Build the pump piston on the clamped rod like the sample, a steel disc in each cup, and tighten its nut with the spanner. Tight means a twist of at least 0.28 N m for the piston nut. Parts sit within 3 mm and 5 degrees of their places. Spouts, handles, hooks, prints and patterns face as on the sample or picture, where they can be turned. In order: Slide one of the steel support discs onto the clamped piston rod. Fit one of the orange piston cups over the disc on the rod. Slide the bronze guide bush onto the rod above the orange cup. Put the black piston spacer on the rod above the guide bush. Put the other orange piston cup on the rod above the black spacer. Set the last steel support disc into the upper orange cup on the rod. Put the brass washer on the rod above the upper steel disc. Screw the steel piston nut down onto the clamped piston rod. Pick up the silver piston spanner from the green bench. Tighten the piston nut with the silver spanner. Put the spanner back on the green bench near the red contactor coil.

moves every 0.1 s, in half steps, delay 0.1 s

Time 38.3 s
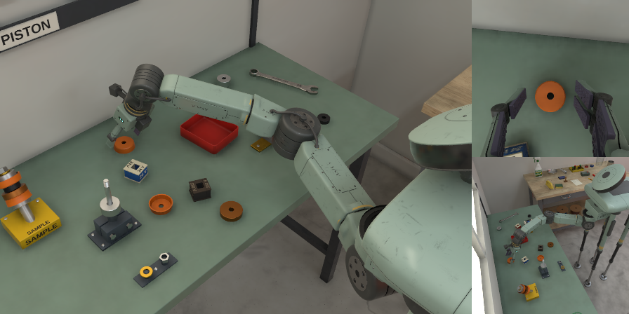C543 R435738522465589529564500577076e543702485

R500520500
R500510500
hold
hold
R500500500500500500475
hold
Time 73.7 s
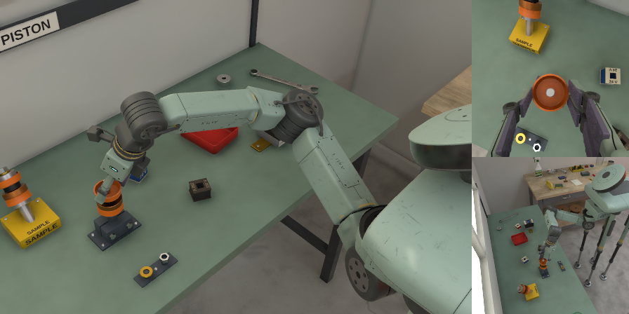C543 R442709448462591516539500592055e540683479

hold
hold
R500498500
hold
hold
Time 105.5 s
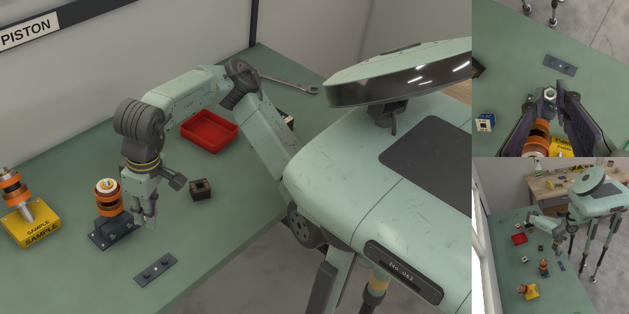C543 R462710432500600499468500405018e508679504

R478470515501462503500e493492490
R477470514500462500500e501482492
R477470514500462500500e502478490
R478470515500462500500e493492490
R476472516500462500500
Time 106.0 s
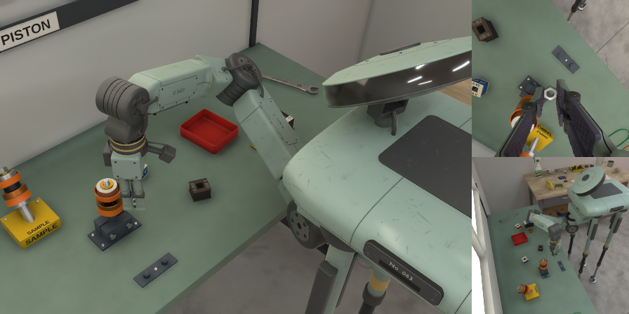C543 R456702436500600500503500400018e507676502

R477474514500462500500e489498491
R479478513502462501500e501482492
R484484511501470503500e505484493
R482488512499478502500e498496495
R466488522500488500500
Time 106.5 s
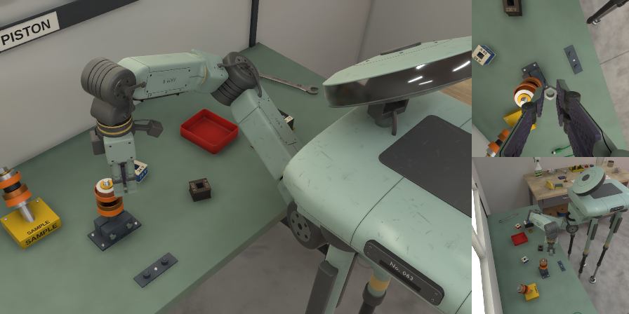C543 R451696439500600500533500405018e506674500

R451488531
R444496534
R449506532
R467518521
R485524509
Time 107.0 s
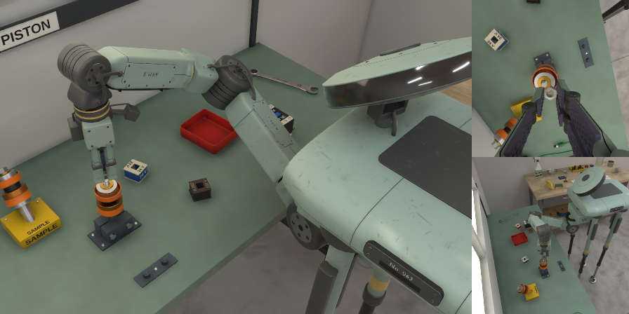C543 R439694447501600500538499407018e501675497

R497516501
hold
hold
R507504503
R515508506
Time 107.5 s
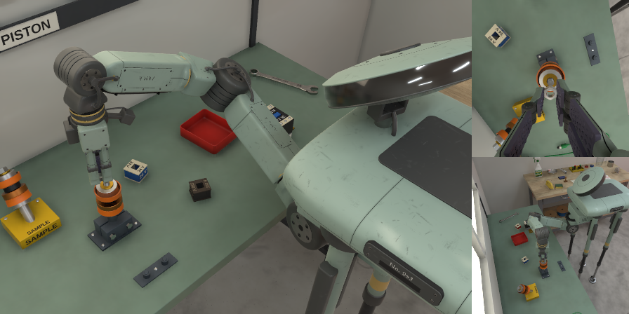C543 R438698448500600500538500407018e502677498

R513512506
R506512501
R501512498
R500510500500506500500
R500506500500544500500
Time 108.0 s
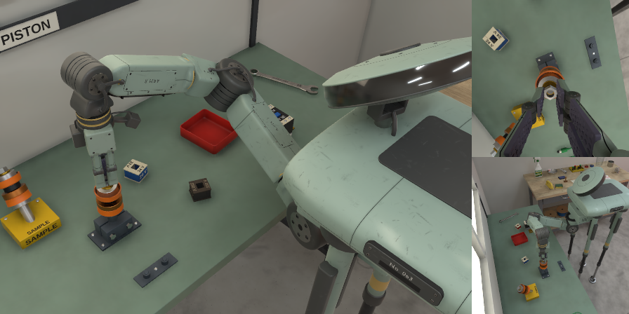C543 R440701449500600500537500407018e503679500

R498504499500584500500
R498504499500604500500
R498504499500608500500e527458494
R498504499498608499500
R498504499500608500500e516474494
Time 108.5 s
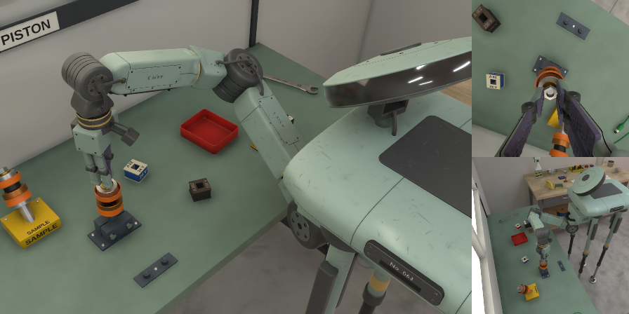C543 R440701449500600500458500409018e507672500

R498504499500608500500e508488497
R498504499498608499500e499502502
R498504499498608499500e499502502
R498504499500608500500e499504502
R498504499500610500500e503496499
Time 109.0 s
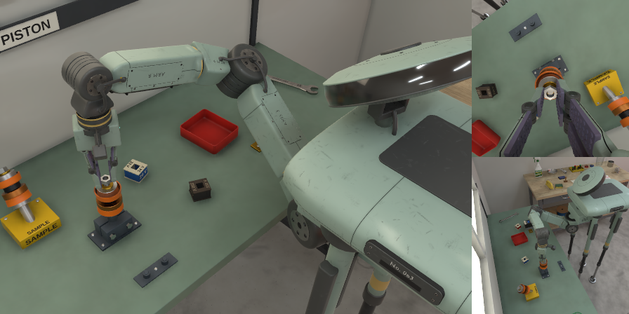C543 R440701449500600500400500497018e510668499

R498504499500608500500e503498499
R498504499500608500500e500502500
R498504499498610499500e500500500
R498504499500612500500e497504501
R498504499500608500500e499502502
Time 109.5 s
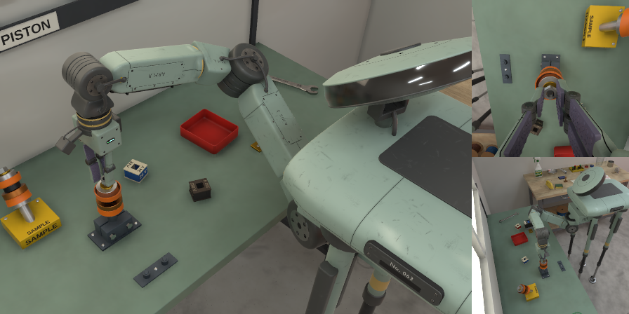C543 R440701449500600500435500576018e510668499

R498504499500608500500e499502502
R498504499500610500500e497504501
R498504499498608499500e500500500
R498504499498608499500e497504501
R498504499500608500500e497502501
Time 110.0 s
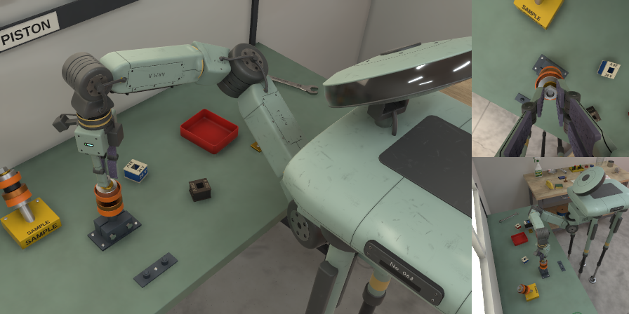C543 R440701449500600500539500592018e510668499

R498504499500610500500e497504501
R498504499500610500500e497504501
R498504499500608500500e501498498
R498504499498610499500e497504501
R498504499498610499500e503496499
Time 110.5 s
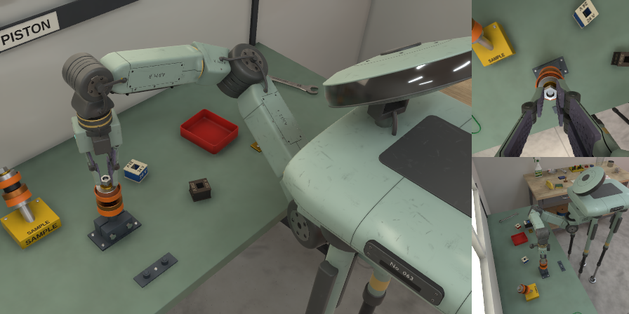C543 R440701449500600500596500527018e510668499

R498504499501610498500e510484493
R498504499501600498500e503492497
R498504499500564500500
hold
hold
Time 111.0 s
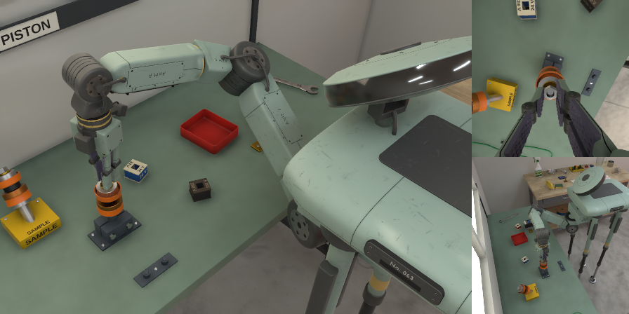C543 R440701449500600500587500450018e511666498

hold
R498504499500500500510
hold
hold
hold
R502498501500476500500
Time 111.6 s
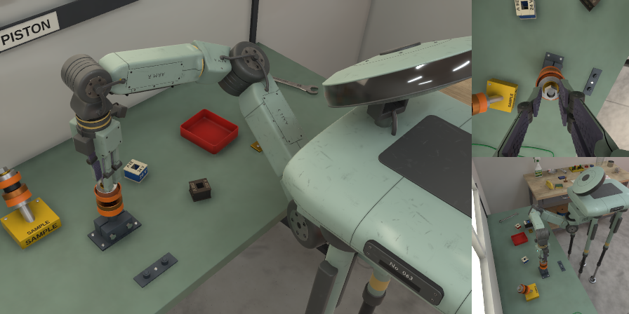C543 R440702449500600500587500450029e511666498

R500498500500434500500e483530508
R500498500500404500500
R500500500500394500500
R500498500500392500500
R500500500500394500500
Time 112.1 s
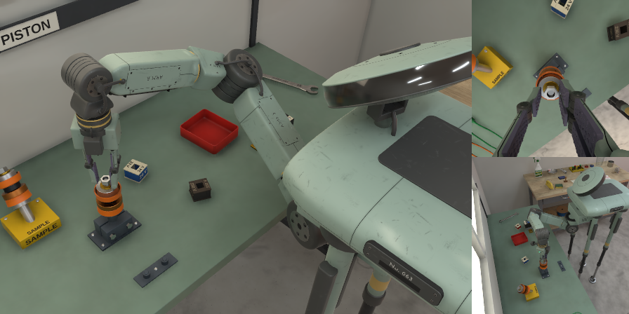C543 R440701449500600500598500520029e506675500

R500502500500394500500e490514502
R500502500500392500500e504494500
R500500500500392500500
R500498500500394500500e502500501
R500500500500392500500e500500500
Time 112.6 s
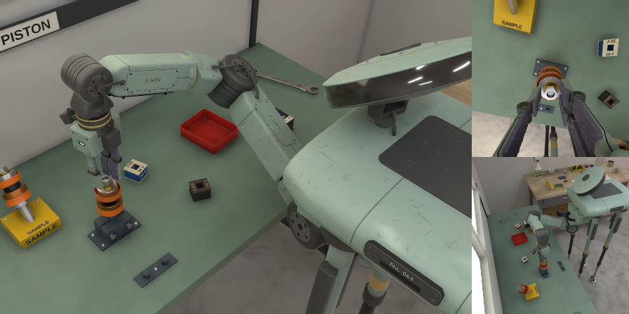C543 R440701449500600500545500590029e504677500

R500500500500390500500e504498502
R500500500500390500500e497504501
R500500500500392500500e502498501
R500500500499390502500e502500501
R500500500499390502500e504494500
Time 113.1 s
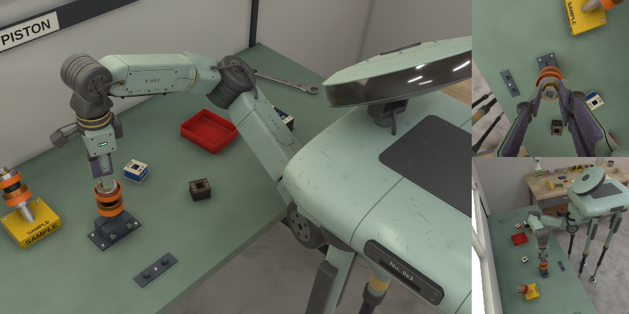C543 R440701449500600500441500580029e504677500

R500500500500390500500e498502499
R500500500500392500500e500498500
R500500500500394500500e497504501
R500500500500390500500e502498501
R500502500500390500500e497508501
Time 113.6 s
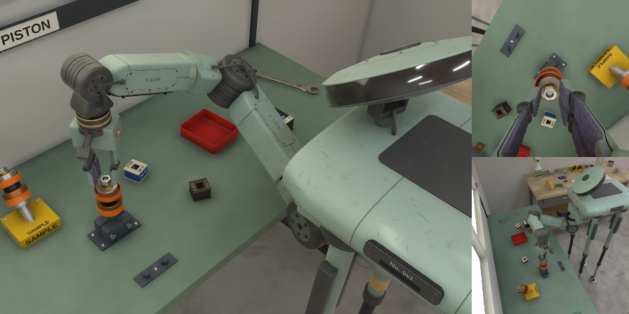C543 R440701449500600500400500503029e504677500

R500500500500394500500e502500501
R500500500500392500500e503494499
R500498500500394500500e503496499
R500500500500394500500e500502500
R500500500499394502500e500500500
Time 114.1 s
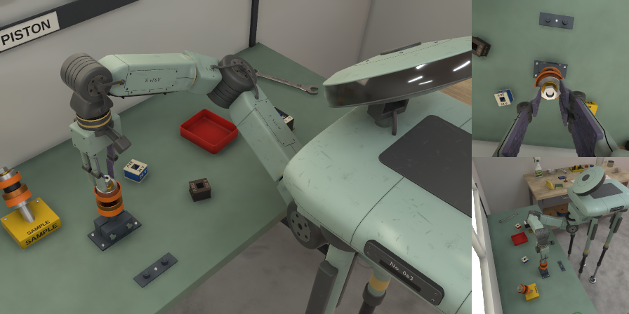C543 R440701449500600500454500411029e504677500

R500500500499418502500
R500500500500458500500
hold
hold
R500500500500502500483
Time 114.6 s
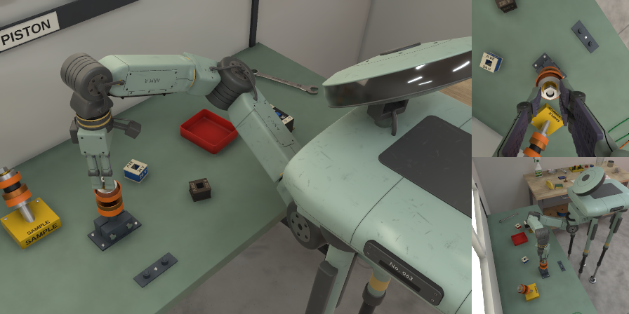C543 R440701449500600500501500400029e504678500

hold
hold
hold
hold
hold
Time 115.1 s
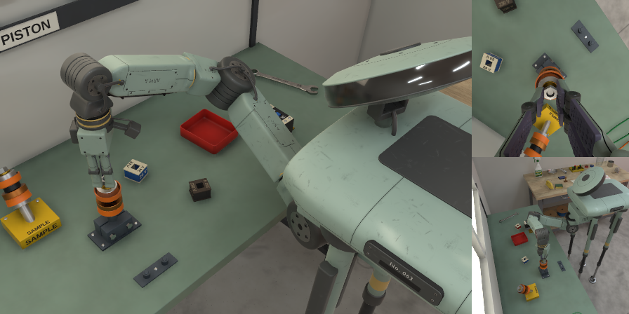C543 R440701449500600500500500400019e504678500

R500500500500500500492
hold
R500500500500524500500
R500500500500566500500
R500500500500596500500
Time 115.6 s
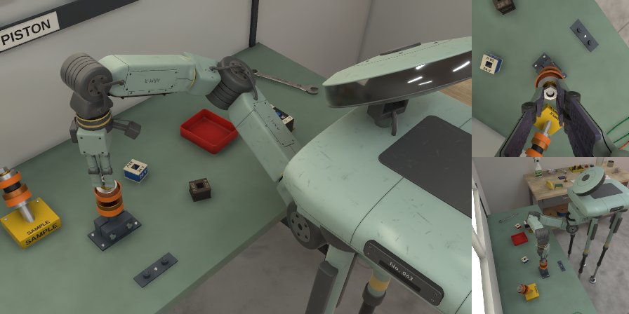C543 R440701449500600500487500401018e505676500

R500500500500606500500e527456492
R501500498500606500500
R501500498500608500500e513478495
R501500498501606498500e503492497
R501500498500608500500e498500499
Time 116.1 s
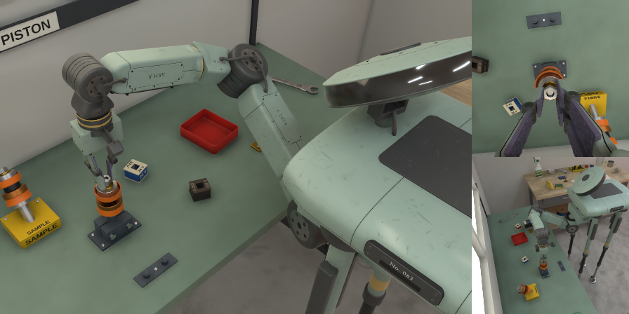C543 R440701449500600500410500457018e510668499

R499500497500610500500e498502499
R499500497500610500500e498500499
R499500497500608500500e496504500
R499500497498608499500e500500500
R498500499500608500500e497504501
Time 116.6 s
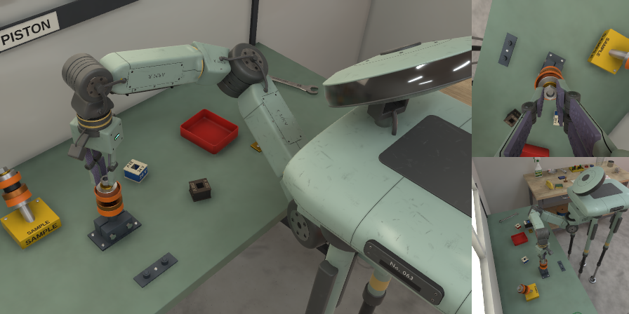C543 R440702449500600500410500544018e510668499

R498500499500608500500e497504501
R498500499500606500500e498500499
R498500499500606500500e497504501
R498500499500608500500e500500500
R498500499500608500500e498502499
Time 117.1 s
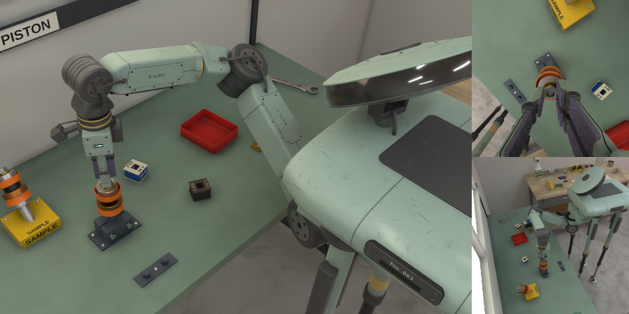C543 R440702449500600500499500600018e510668499

R498500499500610500500e503496499
R498500499500608500500e500500500
R498500499500608500500e500500500
R497500501500608500500e500500500
R497500501500608500500e497504501
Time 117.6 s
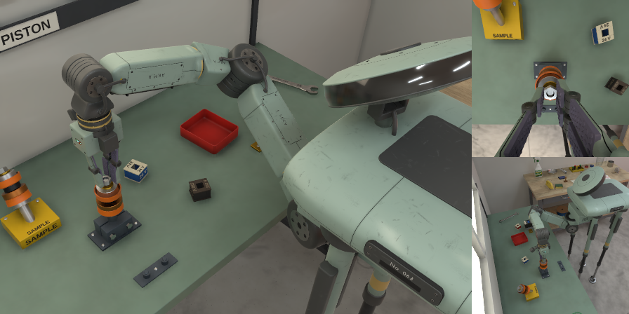C543 R440702449500600500584500554018e510668499

R497500501500610500500e500500500
R497500501500610500500e498502499
R497500501500606500500e506490496
R499500502500582500500
R500498500500542500500
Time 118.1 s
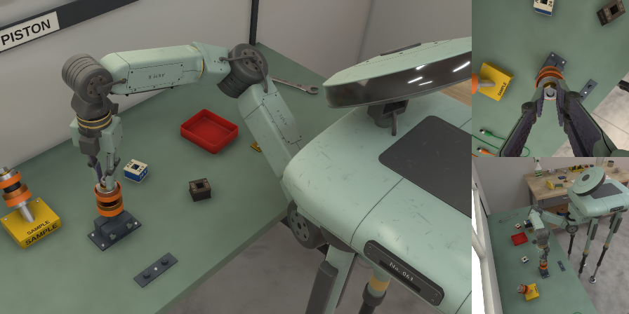C543 R440702449500600500594500467018e510667499

R500498500500510500510
hold
hold
hold
hold
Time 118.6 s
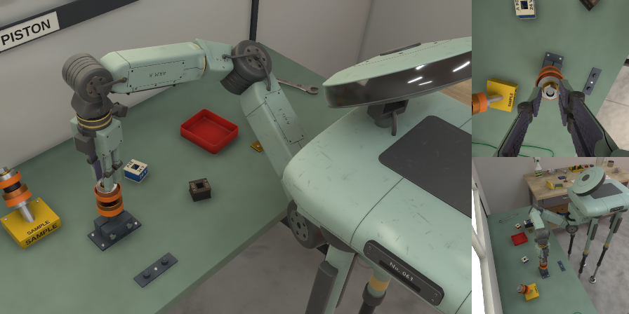C543 R440701449500600500587500450029e512665498

hold
R500500500500456500500
R499502502500412500500
R499502502500392500500e471546511
R500500500500392500500
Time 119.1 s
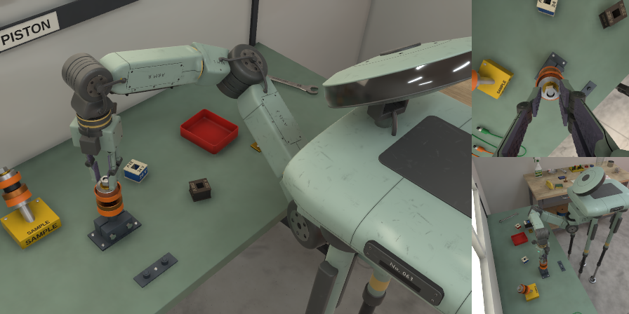C543 R440702449500600500599500490029e510669499

R501500498500392500500
R498500499500392500500e486522503
R500500500500394500500e493510501
R500500500501392503500e499502502
R500500500501390503500e499502502
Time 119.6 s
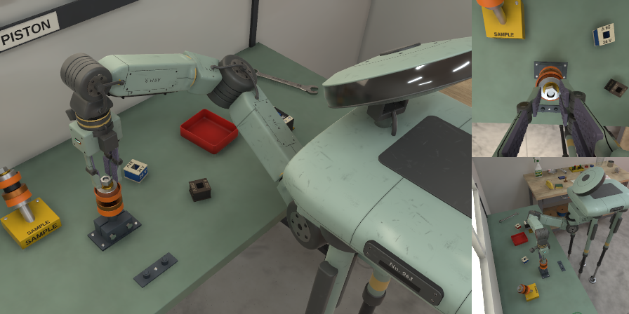C543 R440702449500600500553500585029e505677501

R500500500500394500500e500500500
R500500500500394500500e498502499
R500500500500392500500e500500500
R500500500500390500500e498502499
R500500500500392500500e504494500
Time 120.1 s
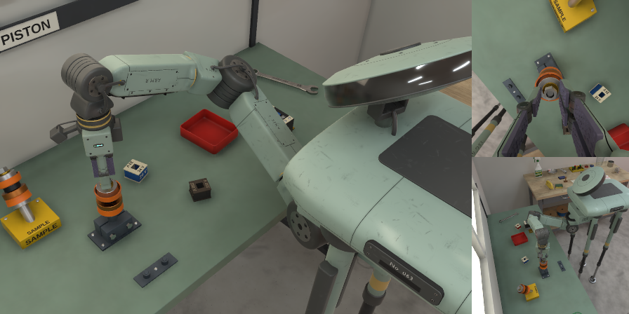C543 R440701449500600500457500590029e504677500

R500502500500392500500
R500500500500394500500e502498501
R500500500500392500500
R500498500500390500500e504496500
R500502500500392500500
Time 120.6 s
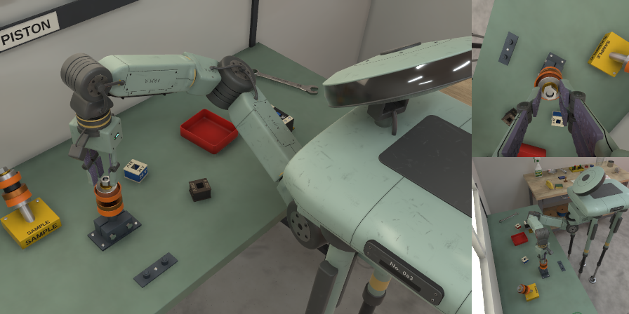C543 R440702449500600500401500512029e504677500

R500500500499392502500e504498502
R500500500499394502500e504492500
R500498500500392500500e505490498
R500500500500392500500e498502499
R500500500500392500500e500500500
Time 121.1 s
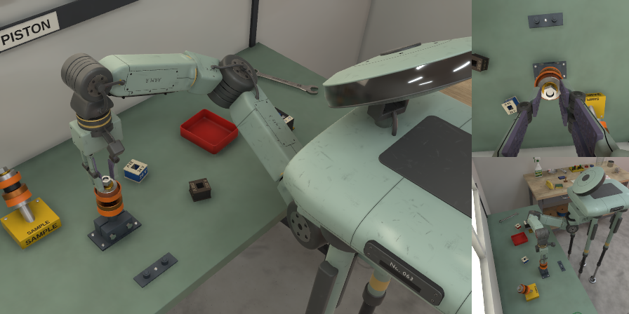C543 R440702449500600500429500430029e505677500

R500500500500390500500e497504501
R500500500502400501500e502498501
R500502500500438500500
R500500500500476500500
hold
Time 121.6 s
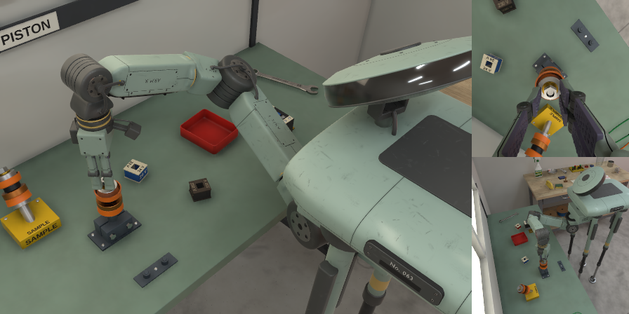C543 R440702449500600500500500400029e504677500

R500500500500500500482
hold
hold
hold
hold
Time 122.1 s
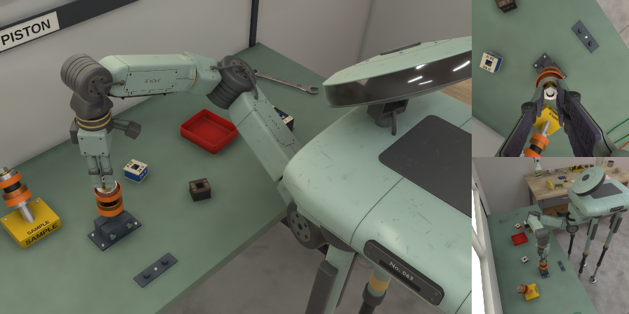C543 R440702449500600500500500400019e504677500

hold
hold
hold
R500500500500508500500
R500500500500544500500e514478497
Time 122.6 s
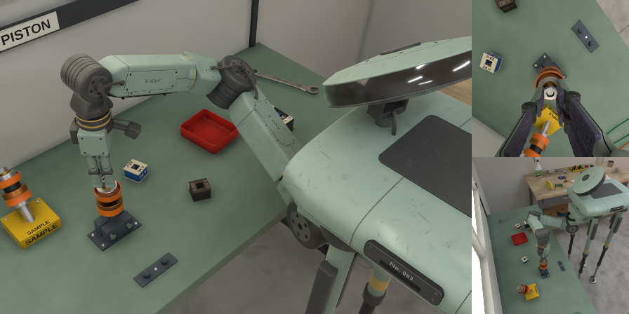C543 R440702449500600500498500400018e504677500

R500500500500584500500
R500500500500604500500
R501500498500606500500
R501500498500610500500e513480495
R501500498500608500500e503492497
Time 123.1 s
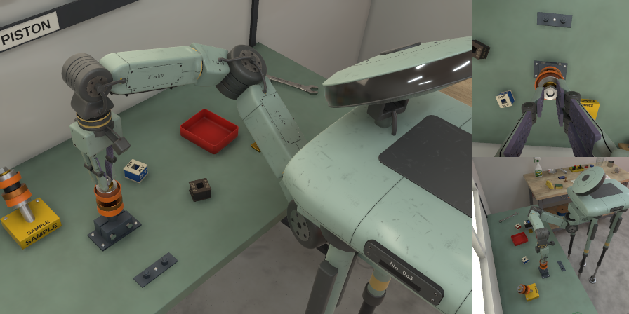C543 R440702449500600500420500440018e510669499

R501500498500608500500e498500499
R499500497500608500500e496504500
R499500497500608500500e499498497
R499500497500606500500e498502499
R499500497498610499500e498500499
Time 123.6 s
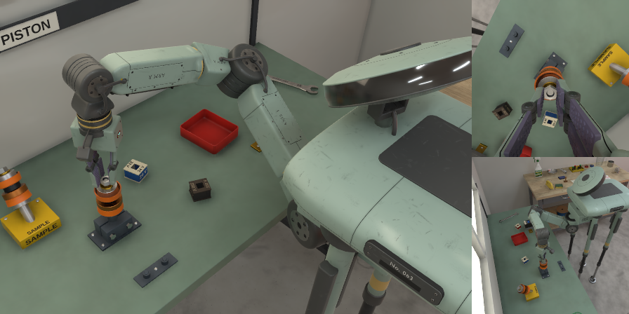C543 R440702449500600500403500526018e510668499

R499500497498608499500e497502501
R498500499500608500500e496504500
R498500499500608500500e498500499
R498500499500608500500e501498498
R498500499500606500500e503494497
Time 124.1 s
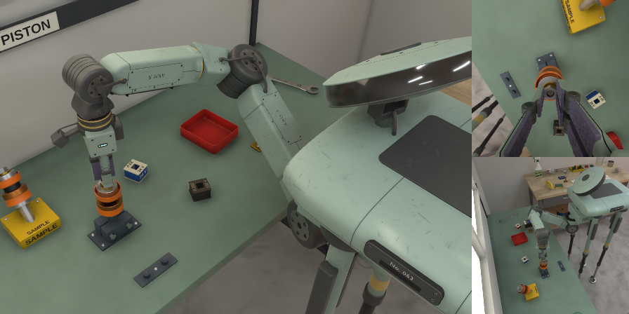C543 R440702449500600500479500598018e510668499

R496500498500608500500e498502499
R498500499500608500500e498500499
R498500499500610500500e497502501
R498500499500608500500e497504501
R497500501500608500500e500500500
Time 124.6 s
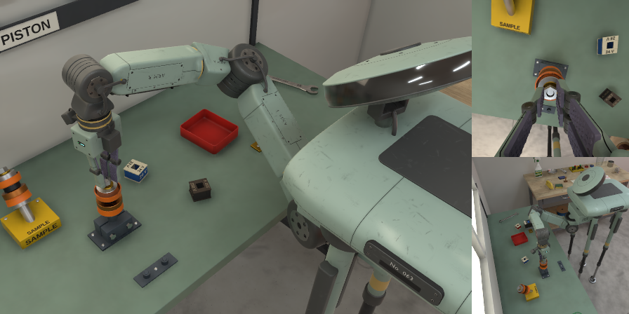C543 R440702449500600500565500576018e510668499

R497500501500608500500e497504501
R497500501500608500500e500500500
R497500501500610500500e500500500
R497500501500608500500
R499500502500602500500e515474491
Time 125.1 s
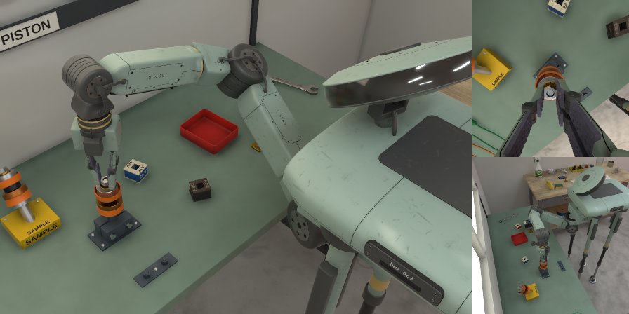C543 R440702449500600500597500476018e511667498

R499500502500564500500
R500500500500524500510
hold
hold
hold
hold
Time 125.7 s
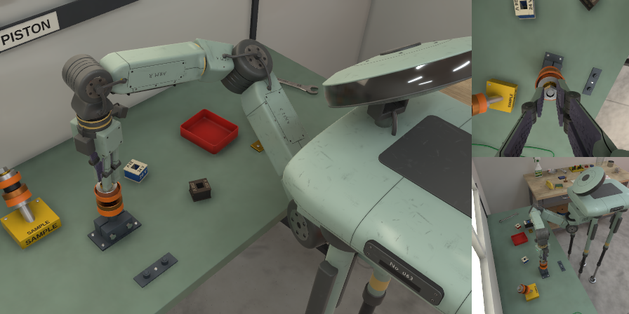C543 R440702449500600500586500450018e512665498

hold
hold
hold
hold
hold
R500500500500456500500
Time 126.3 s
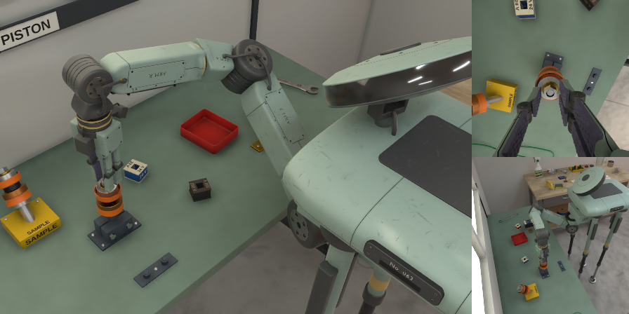C543 R440702449500600500587500450029e512665498

R500500500500410500500
R499500502500392500500
R499500502500394500500e474542510
R500500500500392500500
R500502500500392500500
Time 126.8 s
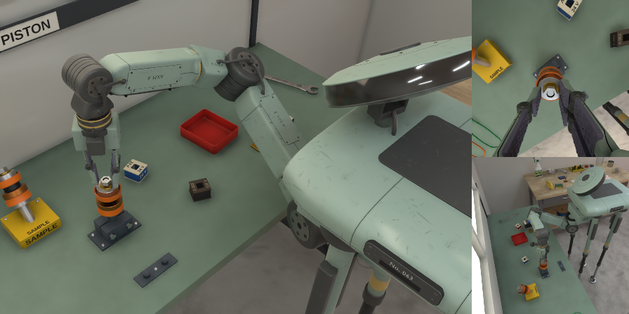C543 R440702449500600500598500520029e507672500

R501500498500394500500e491514500
R500500500499390502500
R500500500502392501500e500500500
R500502500502392501500e503494499
R500498500500392500500e505490498
